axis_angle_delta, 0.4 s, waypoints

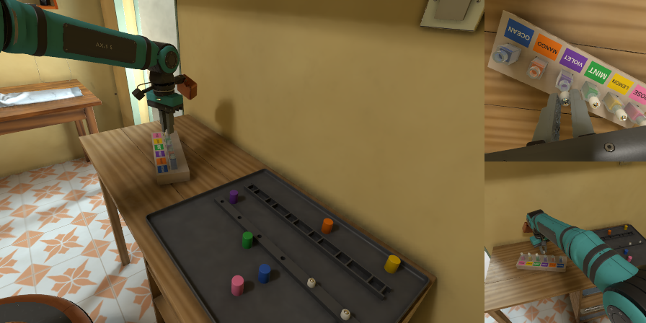R 686 156 898, 0 0 -100, -27 96 0, 14. Camera 289 -605 1278, 60 61 -51, 73 -68 5

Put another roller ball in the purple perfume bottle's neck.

position: 0.0 -0.2 -0.1; rotation: 0.51 -0.82 0.24 0.1; gripper: 0.9
